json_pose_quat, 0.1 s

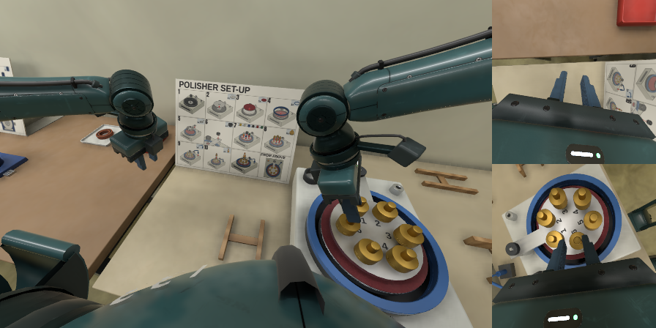R 329 -144 969, -12 -51 -85, -97 25 -1, 30. L 392 345 934, 10 33 -94, 96 -26 1, 27. Base. Head 12 45. Camera 108 17 1266, 69 15 -71, 21 -98 0
{"right": {"position": [0.329, -0.144, 0.969], "rotation": [0.213, 0.589, -0.760, 0.173], "gripper": 0.030}, "left": {"position": [0.392, 0.345, 0.934], "rotation": [0.101, -0.782, -0.599, -0.142], "gripper": 0.027}, "base": [0.000, 0.000, 0.000], "head": [0.210, 0.785]}

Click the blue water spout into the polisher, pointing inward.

{"right": {"position": [0.378, -0.135, 0.977], "rotation": [0.189, 0.648, -0.717, 0.176], "gripper": 0.031}}
